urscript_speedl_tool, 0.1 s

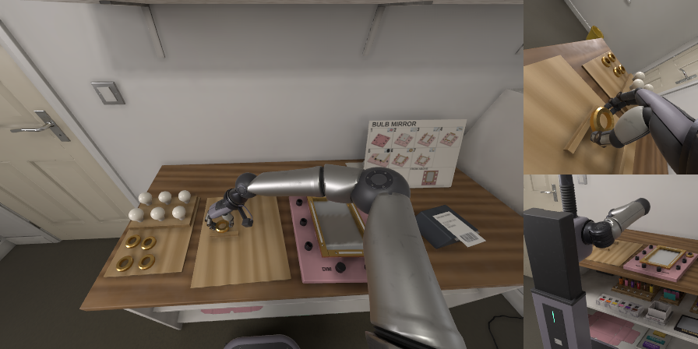R -134 520 311, -1 100 0, -100 0 -4, 42, tips 13 10 105, 20 64 106, 5 64 106, -8 34 54. Base. Head -3 43. Camera 600, 0 68 73, 100 0 0

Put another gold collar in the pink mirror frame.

speedl(in_tool([-0.021, -0.239, -0.008, 0.01, -0.01, 0.15]), a=5)
rq_move(134)
set_thumb([0.000, 0.000, 0.000])
set_index([0.000, 0.000, 0.000])
set_middle([0.000, 0.000, 0.000])
set_ring([0.000, 0.000, 0.000])
set_base([0.000, 0.000, 0.00])
set_head([0.00, 0.00])
